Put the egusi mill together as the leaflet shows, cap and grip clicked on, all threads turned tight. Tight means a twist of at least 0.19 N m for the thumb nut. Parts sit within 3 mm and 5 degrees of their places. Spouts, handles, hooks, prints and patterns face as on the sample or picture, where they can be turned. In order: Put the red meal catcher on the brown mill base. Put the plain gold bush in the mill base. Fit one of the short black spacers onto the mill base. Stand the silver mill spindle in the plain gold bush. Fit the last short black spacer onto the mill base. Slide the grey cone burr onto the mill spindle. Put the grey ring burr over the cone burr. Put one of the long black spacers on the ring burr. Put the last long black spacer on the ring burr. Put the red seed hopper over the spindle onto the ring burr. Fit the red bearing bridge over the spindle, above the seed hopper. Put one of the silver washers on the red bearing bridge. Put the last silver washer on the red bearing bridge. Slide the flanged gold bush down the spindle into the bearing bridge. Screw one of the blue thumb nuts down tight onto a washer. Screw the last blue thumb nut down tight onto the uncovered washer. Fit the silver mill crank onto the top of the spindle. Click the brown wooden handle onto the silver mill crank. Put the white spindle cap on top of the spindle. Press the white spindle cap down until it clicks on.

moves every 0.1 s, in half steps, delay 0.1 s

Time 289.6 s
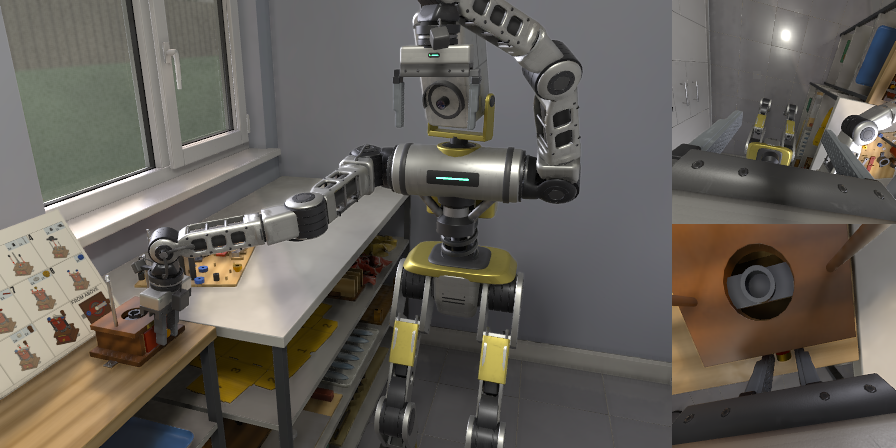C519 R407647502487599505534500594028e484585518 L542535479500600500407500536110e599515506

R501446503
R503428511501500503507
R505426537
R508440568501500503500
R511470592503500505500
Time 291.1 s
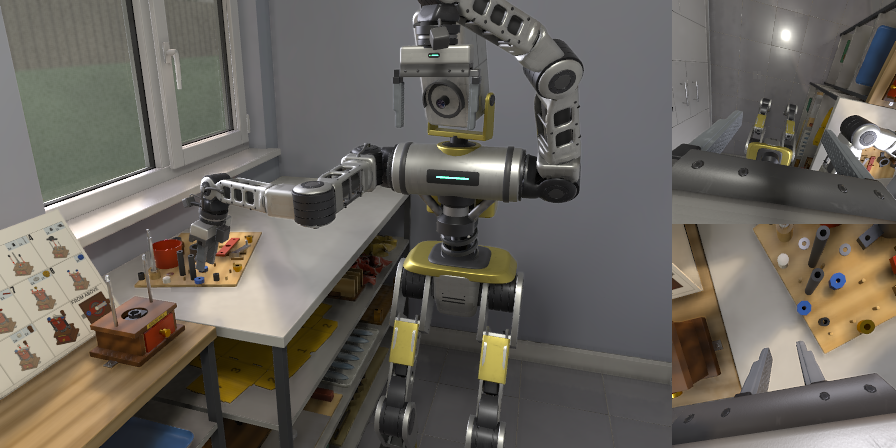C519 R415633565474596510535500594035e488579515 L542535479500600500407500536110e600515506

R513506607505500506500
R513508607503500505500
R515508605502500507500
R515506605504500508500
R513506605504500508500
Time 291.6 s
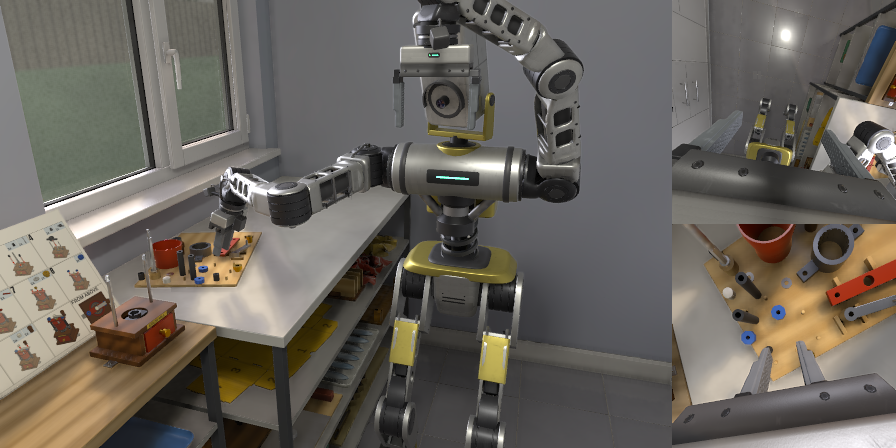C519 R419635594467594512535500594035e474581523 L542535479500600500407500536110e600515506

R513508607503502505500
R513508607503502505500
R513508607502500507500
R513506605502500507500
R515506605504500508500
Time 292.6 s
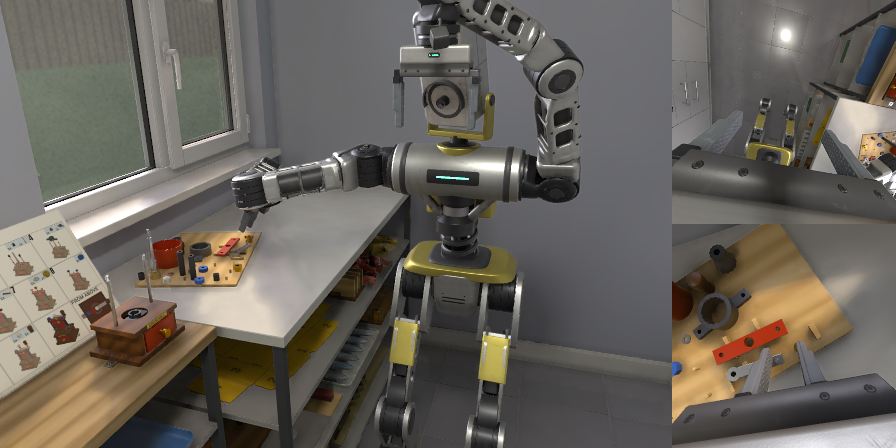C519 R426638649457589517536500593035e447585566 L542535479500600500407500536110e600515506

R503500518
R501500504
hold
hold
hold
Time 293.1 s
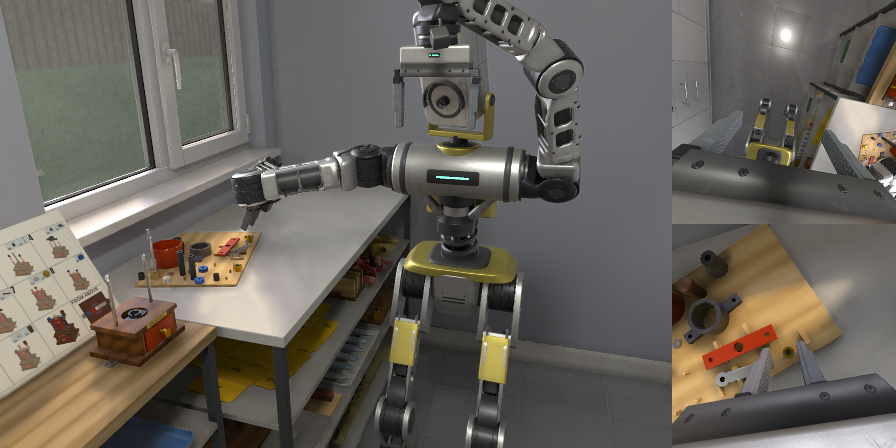C519 R426639652456588517536500593035e446585571 L542535479500600500407500536110e600515506

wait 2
R501508503
R501518503
R501530503
R501538503
R501532503
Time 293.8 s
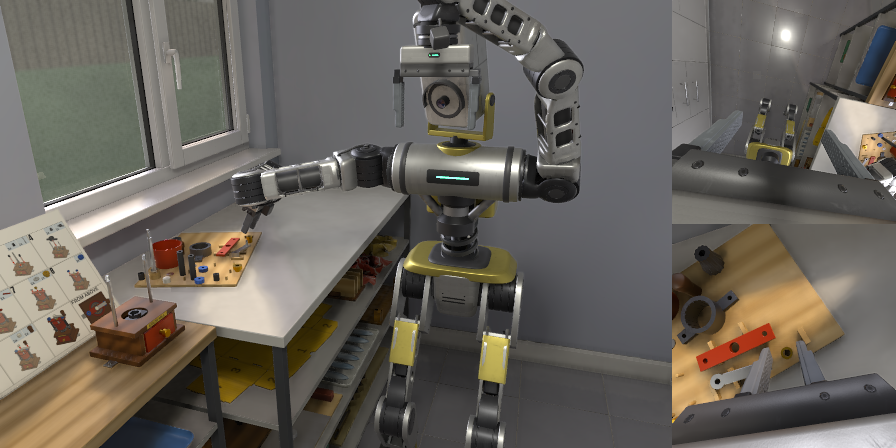C519 R426642653456588517536500593035e446585572 L542535479500600500407500536110e600515506

R500520500
hold
R500502500
R502500501500500500465
hold
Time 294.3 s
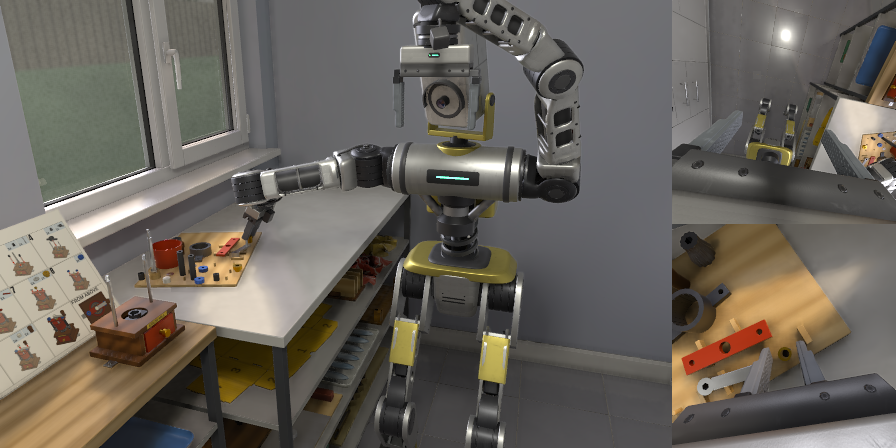C519 R426647653456588517536500593035e446585573 L542535479500600500407500536110e600515506

R500500500
hold
hold
hold
R500488500
R501472498
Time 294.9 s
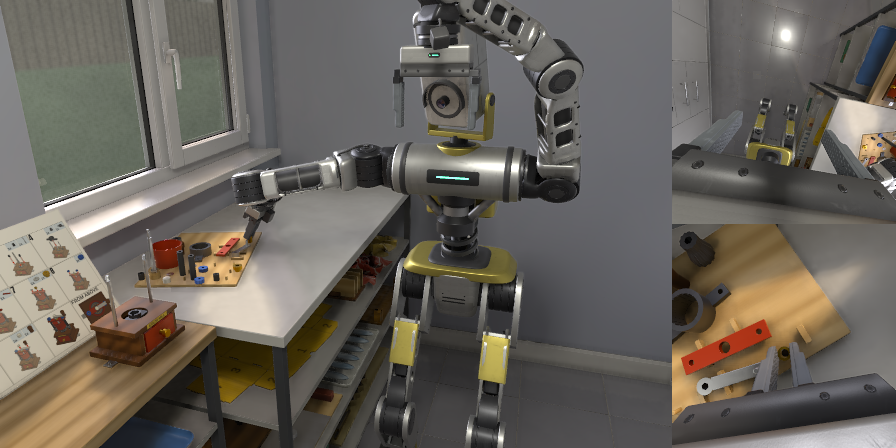C519 R426647653456588517536500593017e446585573 L542535479500600500407500536110e600515506

R499448491
R496430480
R489436448
R483450419
R478460403
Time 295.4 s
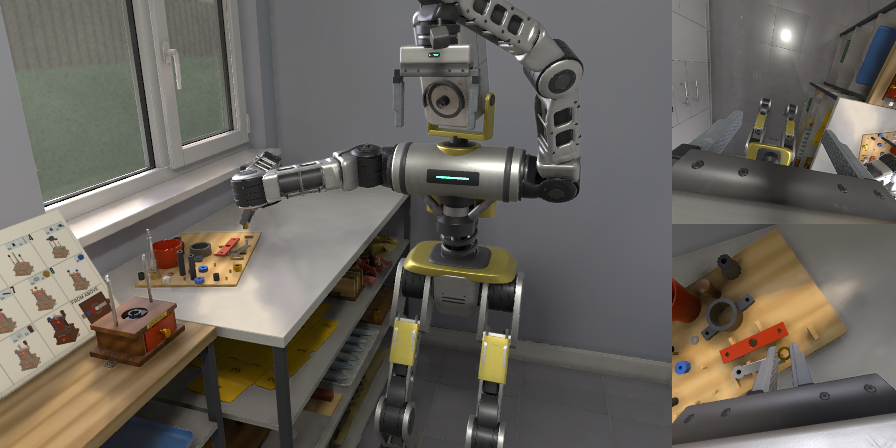C519 R425632645456588517536500593017e447584566 L542535479500600500407500536110e600515506

R479466401
R479466401
R479466401
R479466401e554502421
R481466402
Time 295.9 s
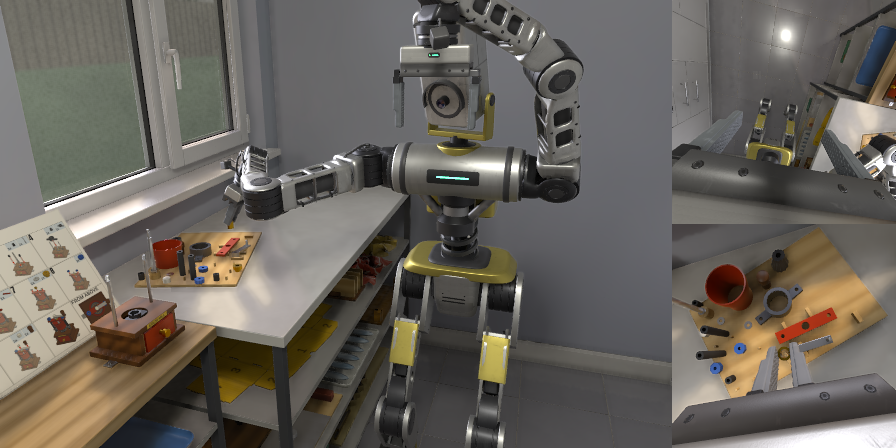C519 R419622618456588517536500593017e458583541 L542535479500600500407500536110e600515506

R481466402
R479466401
R479468401
R479466401
R479466401
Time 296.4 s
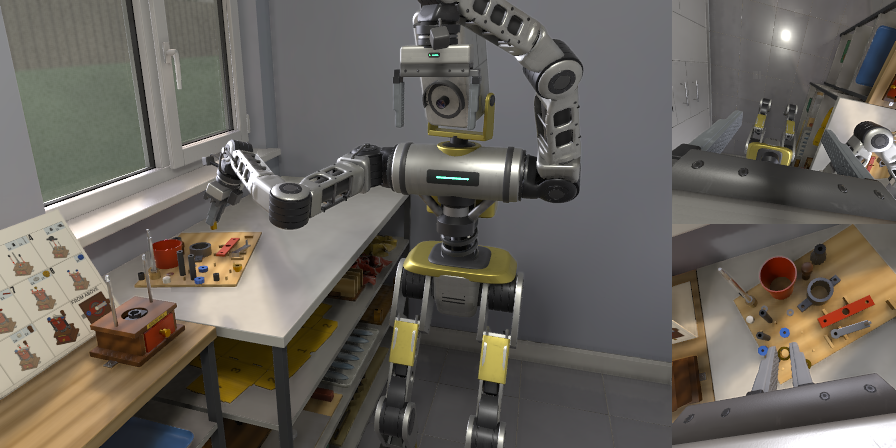C519 R414613591456588517536500593017e474582523 L542535479500600500407500536110e599515506

R479466401
R479466401
R479466401
R479466401
R479466401
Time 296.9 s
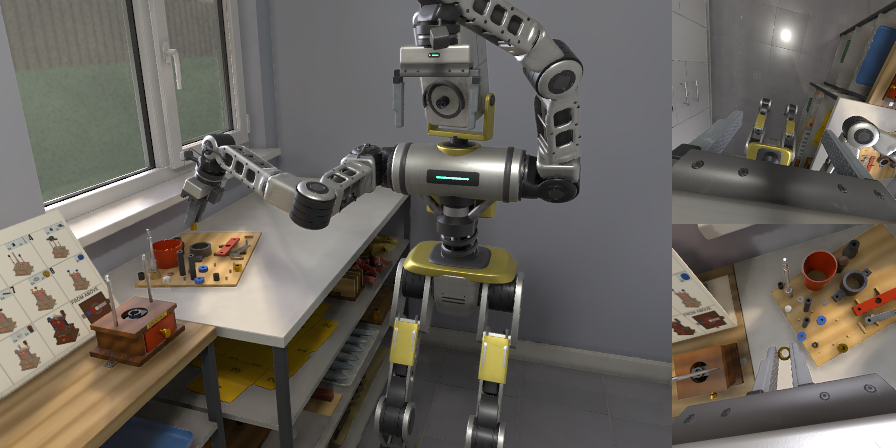C519 R407602561456588517536500593017e488579515 L542535479500600500407500536110e599515506

R479468401
R481470402
R481476402
R479488401
R478506403
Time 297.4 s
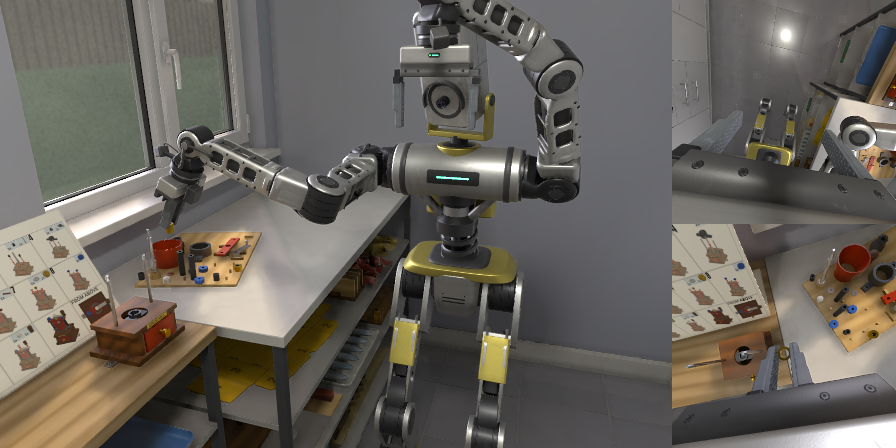C519 R402596533456588517536500593017e491575513 L542535479500600500407500536110e599515506

R481522408
R483544421
R485562434
R488578450
R494584467
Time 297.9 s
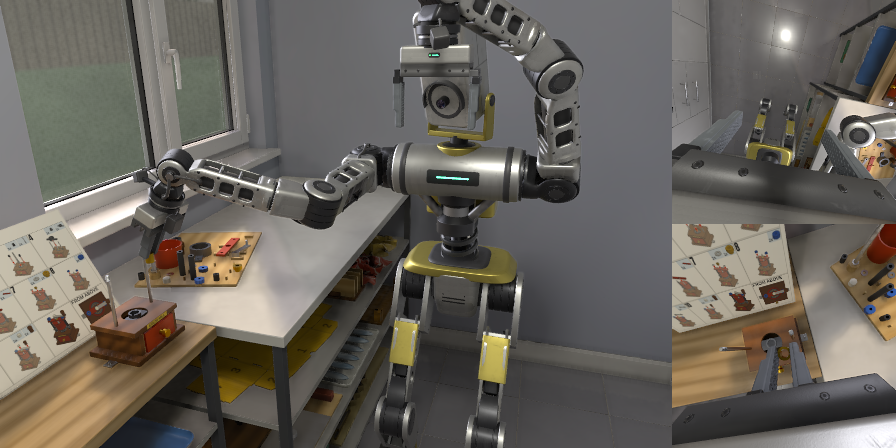C519 R397609513456588517536500593017e490581514 L542535479500600500407500536110e600515506

R496584480
R497578489
R499558496
R501536498
R500516500
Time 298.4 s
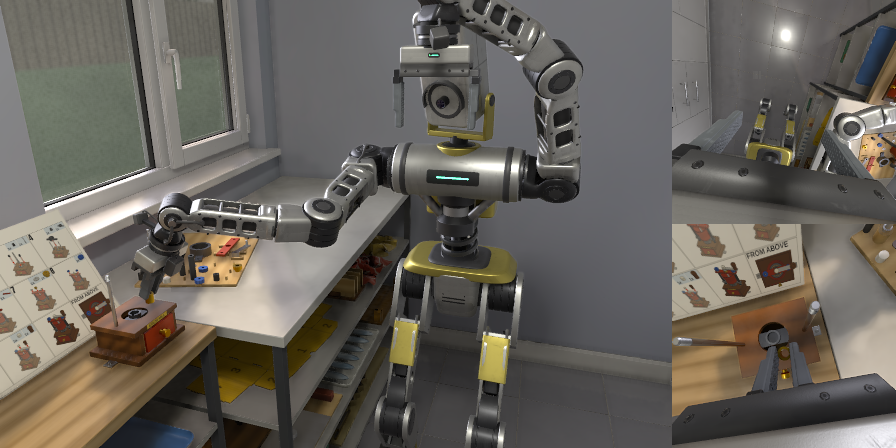C519 R397627510456588517536500593017e491590515 L542535479500600500407500536110e599515506

R500506500
hold
hold
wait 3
R492500500
R482500496
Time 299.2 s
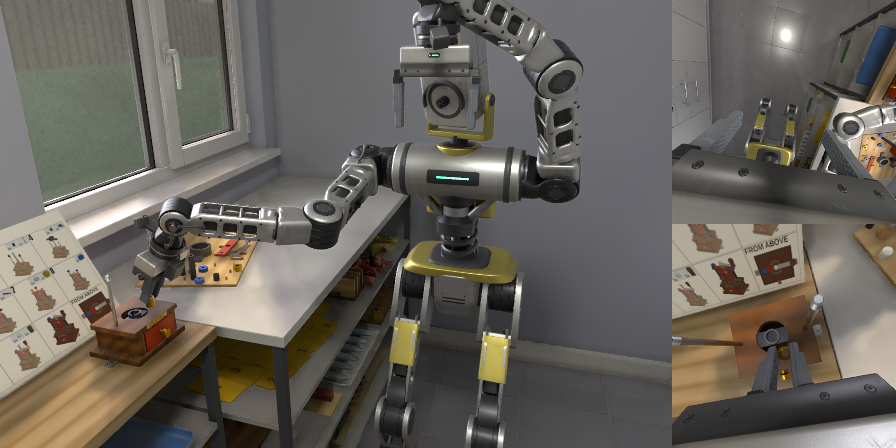C519 R397628510456588517536500593017e491590515 L542535479500600500407500536110e599515506

R468502494
R460506494502498501500
R468510496
R482510496500500500500
R492506498
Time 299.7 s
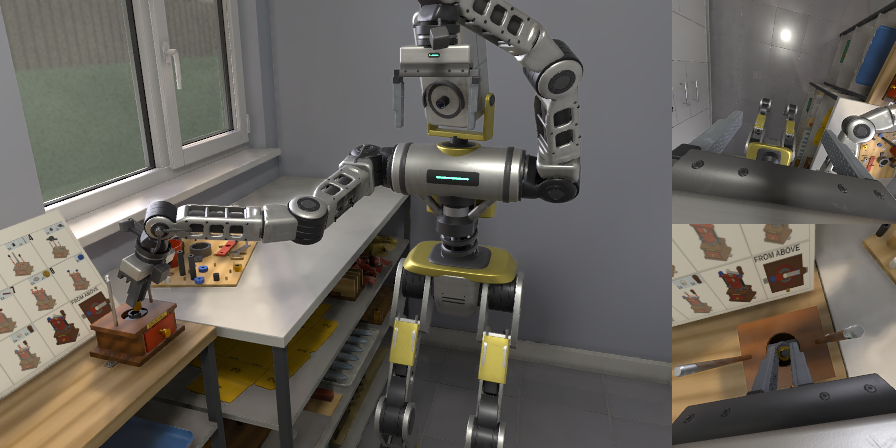C519 R389629509456588518536499593017e481589520 L542535479500600500407500536110e599515506

R498502499
hold
hold
R500504500
R500506500
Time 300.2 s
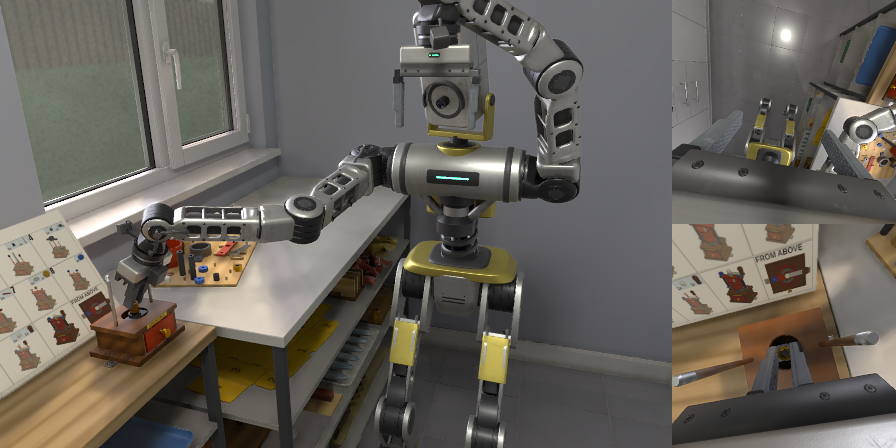C519 R388630509456588518536499593017e481589520 L542535479500600500407500536110e599515506

R500510500
R500514500
R500520500
R500526500
hold
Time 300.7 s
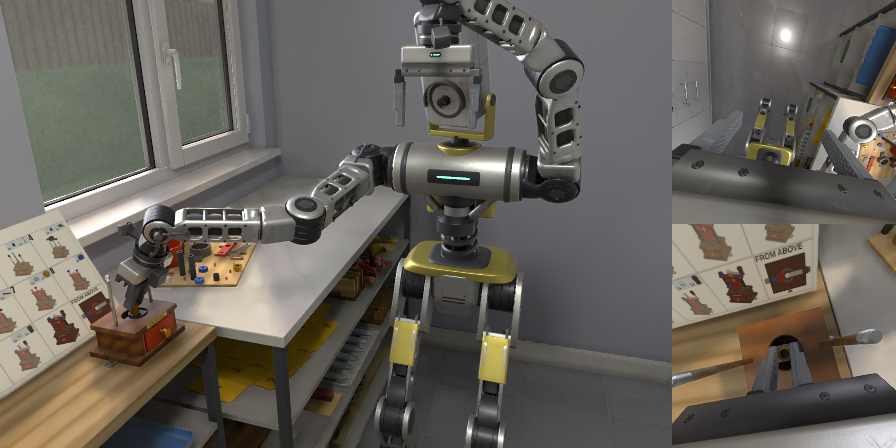C519 R388631508455588517536500593017e481589520 L542535479500600500407500536110e600515506

hold
hold
R503518499
R503512499
R503504499
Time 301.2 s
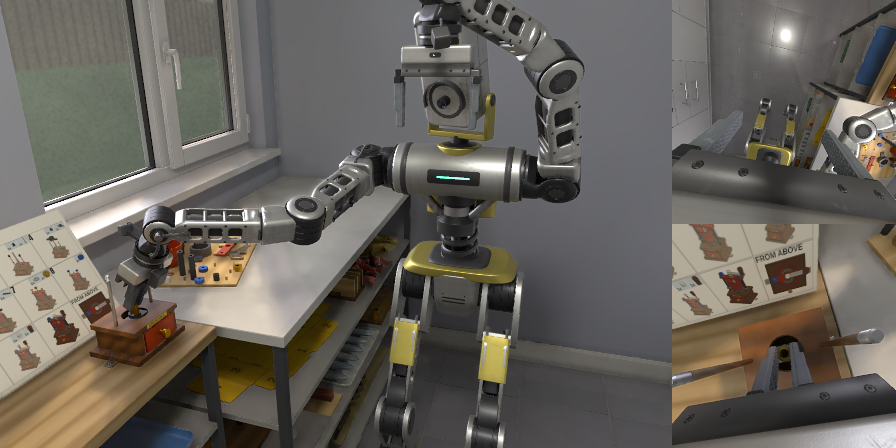C519 R388631508455588518536499593017e481589520 L542535479500600500407500536110e600515506

R502496501
hold
R500496500
hold
hold
R500498500500500506500
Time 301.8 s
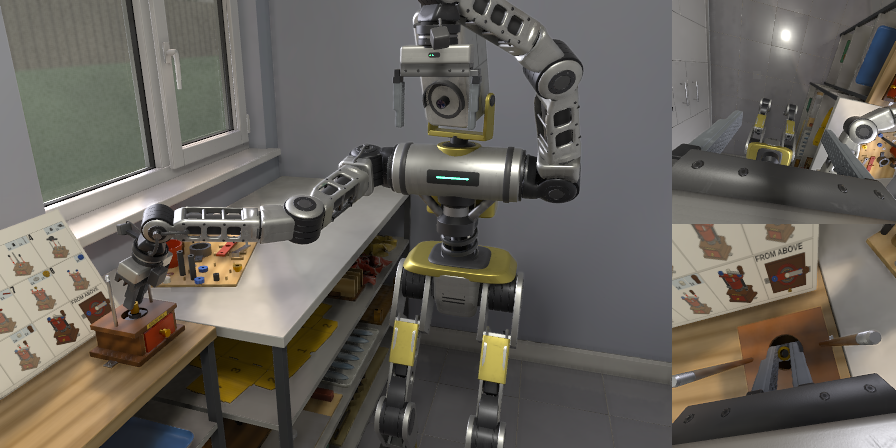C519 R388630508456588518536499593017e481589520 L542535479500600500407500536110e599515506

R500498500503500511500
R501502498501500509500
R500508500
R500512500
R500514500
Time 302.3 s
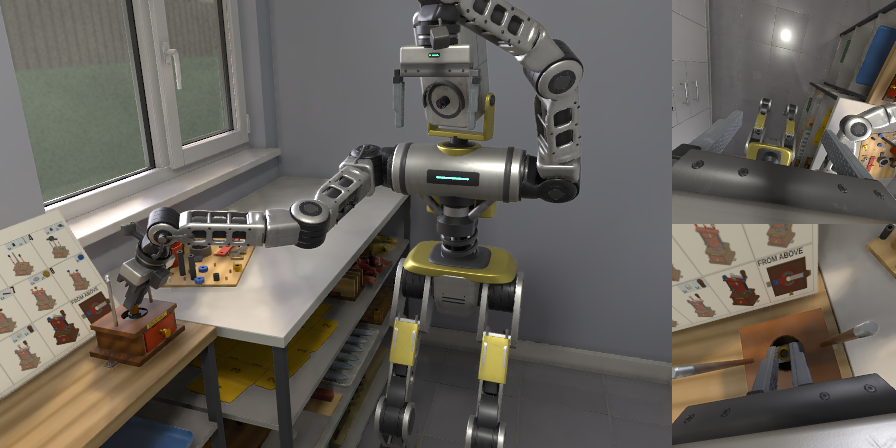C519 R388631508451585518536501593017e484591519 L542535479500600500407500536110e599515506

R500514500
R502514501
R502512501
hold
hold
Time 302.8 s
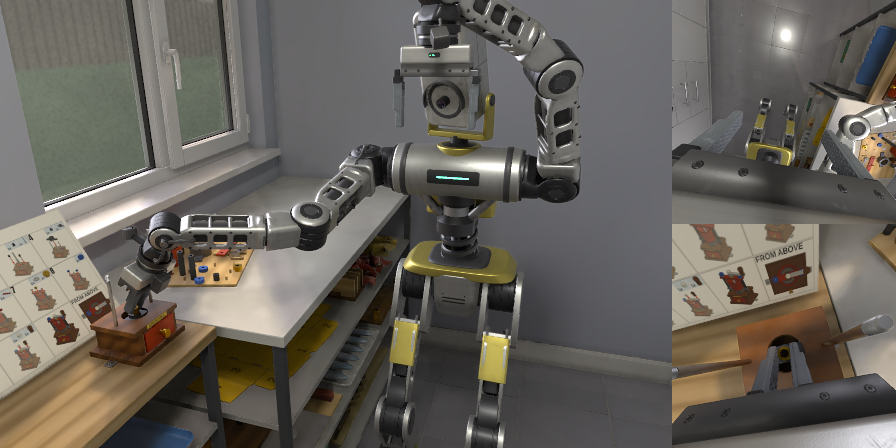C519 R388633508451585518536501593017e484592519 L542535479500600500407500536110e599515506

R500504500
R502502501
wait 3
R502502501501500498511
hold
R500500500
hold
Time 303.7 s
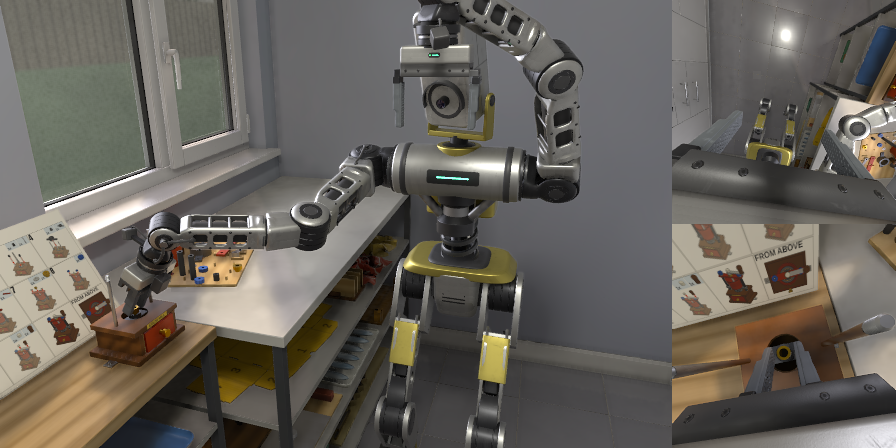C519 R388633508452586518536501593028e484592519 L542535479500600500407500536110e599515506

hold
hold
R500486500
R500470500
R500442500
R501416503
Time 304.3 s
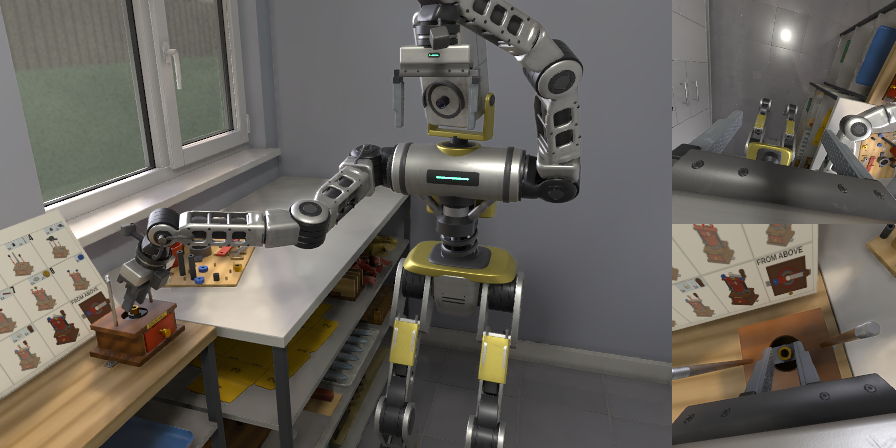C519 R388628508452586518536500593028e483589518 L542535479500600500407500536110e599515506

R503400509
R507396519
R513398533
R518408550500500500505e508466494
R526438571501500498500
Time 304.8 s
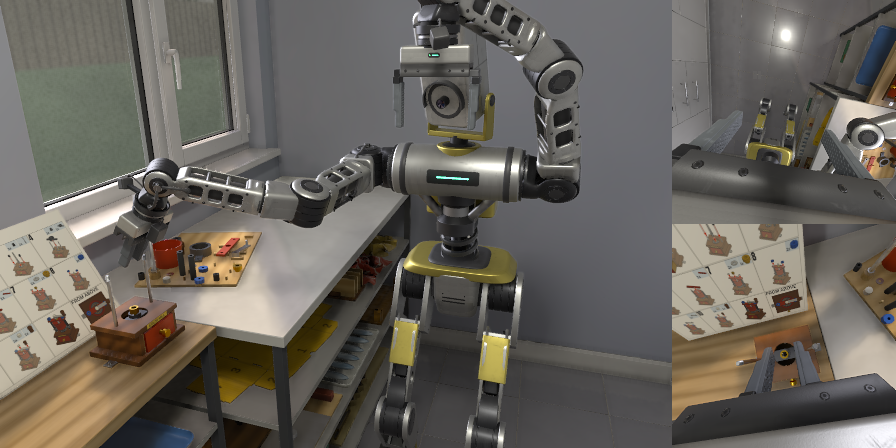C519 R390601514452586518536501593028e485576516 L542535479500600500407500536110e599515506

R531474589
R534510597501500498500
R535538595
R532556590501500498500
R531566587499502496500
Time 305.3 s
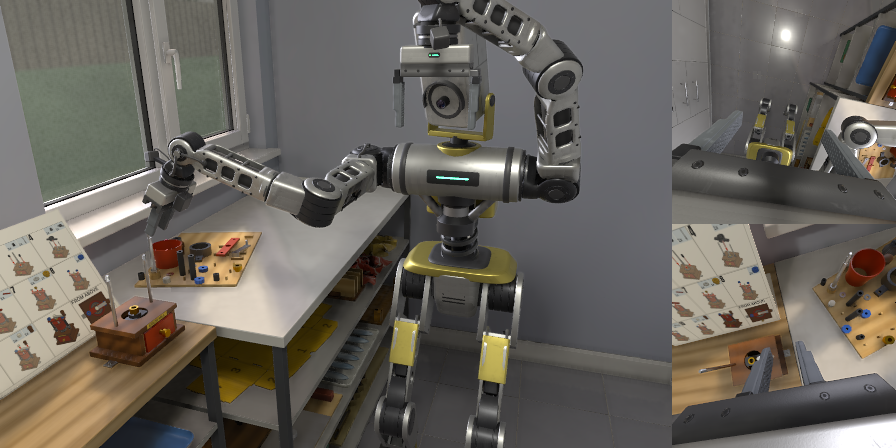C519 R398599536452586517535501594033e490579514 L542535479500600500407500536110e599515506

R530570585
R529572580
R528574578501500498500
R528574578
R529572580501500498500
